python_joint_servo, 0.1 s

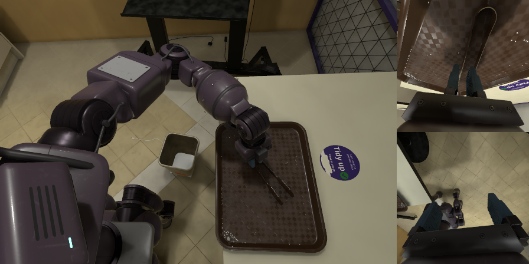R joints -10 138 21 107 125 -57 28, 628 -367 974, 0 1 -100, 0 -100 -1, 94. L joints 48 67 -25 123 69 -83 -6, 593 257 820, 14 -21 -97, 86 50 1, 18. Torso joints 123. Camera 467 -10 1537, -6 46 -89, 100 1 -7
right.servo_j([-0.174, 2.407, 0.369, 1.863, 2.177, -1.001, 0.493])
right.gripper.move(0.094)
left.servo_j([0.838, 1.178, -0.440, 2.141, 1.206, -1.454, -0.109])
left.gripper.move(0.018)
torso.move(0.123)

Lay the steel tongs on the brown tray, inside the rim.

right.servo_j([-0.175, 2.408, 0.369, 1.863, 2.178, -1.000, 0.492])
left.servo_j([0.843, 1.263, -0.353, 2.182, 1.325, -1.488, -0.109])
